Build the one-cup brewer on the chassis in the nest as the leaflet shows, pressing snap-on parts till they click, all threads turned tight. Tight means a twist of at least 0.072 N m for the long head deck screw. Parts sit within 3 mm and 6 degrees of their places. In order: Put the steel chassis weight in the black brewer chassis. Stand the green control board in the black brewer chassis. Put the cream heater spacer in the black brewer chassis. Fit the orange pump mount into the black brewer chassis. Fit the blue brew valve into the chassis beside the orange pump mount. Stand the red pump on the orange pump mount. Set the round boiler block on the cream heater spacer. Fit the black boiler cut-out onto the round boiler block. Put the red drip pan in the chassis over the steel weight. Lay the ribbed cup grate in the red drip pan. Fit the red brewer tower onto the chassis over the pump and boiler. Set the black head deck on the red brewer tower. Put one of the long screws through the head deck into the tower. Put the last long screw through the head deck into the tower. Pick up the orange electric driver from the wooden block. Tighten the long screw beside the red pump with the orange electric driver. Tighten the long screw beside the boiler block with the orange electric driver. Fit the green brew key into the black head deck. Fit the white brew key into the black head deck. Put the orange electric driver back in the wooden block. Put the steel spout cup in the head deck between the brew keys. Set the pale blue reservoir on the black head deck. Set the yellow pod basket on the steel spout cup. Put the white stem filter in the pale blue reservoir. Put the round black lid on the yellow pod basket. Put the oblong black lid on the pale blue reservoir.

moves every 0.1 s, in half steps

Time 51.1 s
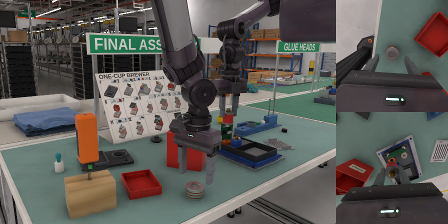C513 R555551488500600500595500531037e602448534 L520572411500600500426500567073e497448361

L501500498
hold
hold
hold
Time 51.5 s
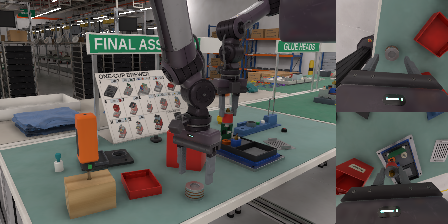C513 R555551488500600500595500531037e602448534 L519572411501600501426500567073e497448361

L503500499
hold
hold
hold
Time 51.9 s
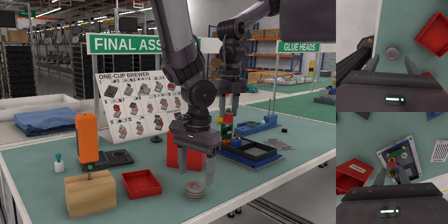C513 R555551488500600500595500531037e602448534 L520572411501600500426500567073e497448362

R499518497507500493500 L501524498499502502500
R499538497511502486500 L501548498e474524545
R499544497508502491500 L500542500e484526533
R501542498504500498500 L500524500
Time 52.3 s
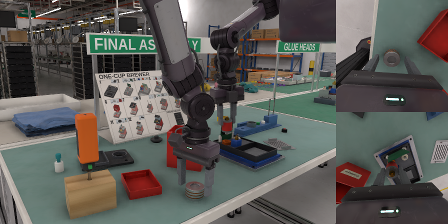C513 R554559488507600506595492530037e596452528 L519580411500600500427500568073e493452368

R506534499 L504508500
R507524500
R504516500 L506498499
R501510498
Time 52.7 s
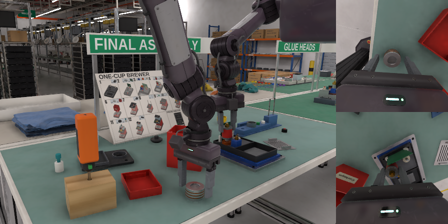C513 R555564488507600506595492530037e595456527 L520581411500600500427500568073e493453369

R497504498
R494502494499500502500
R499502497493500507500
R506502501489500514500
